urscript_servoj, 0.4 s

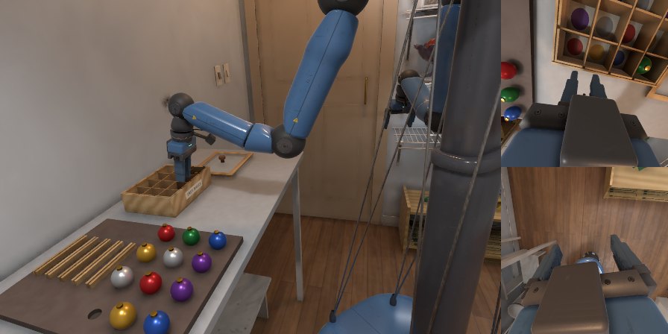R joints 33 -4 117 0 -93 0, 412 -432 81, 29 -19 -94, -54 -84 0, 94. L joints 47 17 99 0 -106 0, 409 564 114, 12 12 -99, 72 -69 0, 26. Torso joints 781. Base. Camera -489 751 477, 84 -40 -37, -46 -88 -9
servoj([0.5780, -0.0659, 2.0369, 0.0021, -1.6215, -0.0059]) # right
rq_move(0) # right
servoj([0.8166, 0.2894, 1.7350, 0.0059, -1.8522, -0.0075]) # left
rq_move(184) # left
set_torso([0.781])
set_base([0.000, 0.000, 0.0000])

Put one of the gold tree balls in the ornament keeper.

servoj([1.0287, 0.2731, 1.7571, 0.0013, -1.8729, -0.0244]) # left
set_base([0.000, 0.000, -0.0001])
